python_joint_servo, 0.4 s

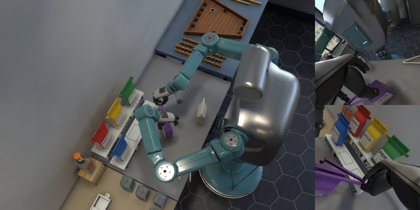R joints 87 8 -88 96 46 -74 70, 494 84 172, -1 5 -100, 93 37 1, 4, tips 16 36 124, 21 61 126, 5 50 123. L joints 82 51 -70 102 119 -96 -81, 390 205 217, 0 0 -100, 70 71 0, 60, tips 15 -9 124, 21 -85 126, 4 -84 125. Torso joints 314. Base. Camera 87 726 1641, 25 -38 -89, -89 -45 -6
right.servo_j([1.512, 0.146, -1.529, 1.668, 0.807, -1.298, 1.228])
right.gripper.move(0.004)
right.move_thumb(0.016, 0.036, 0.124)
right.move_index(0.021, 0.061, 0.126)
right.move_middle(0.005, 0.050, 0.123)
left.servo_j([1.431, 0.882, -1.222, 1.774, 2.083, -1.667, -1.406])
left.gripper.move(0.060)
left.move_thumb(0.015, -0.009, 0.124)
left.move_index(0.021, -0.085, 0.126)
left.move_middle(0.004, -0.084, 0.125)
torso.move(0.314)
base.move(0.000, 0.000, 0.000)

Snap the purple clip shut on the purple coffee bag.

right.servo_j([1.506, 0.118, -1.558, 1.665, 0.794, -1.278, 1.243])
right.gripper.move(0.000)
right.move_thumb(0.019, 0.049, 0.120)
right.move_index(0.021, 0.049, 0.122)
right.move_middle(0.005, 0.049, 0.123)
left.servo_j([1.405, 0.882, -1.230, 1.787, 2.061, -1.642, -1.410])
left.move_thumb(0.016, -0.009, 0.124)
left.move_index(0.021, -0.084, 0.126)
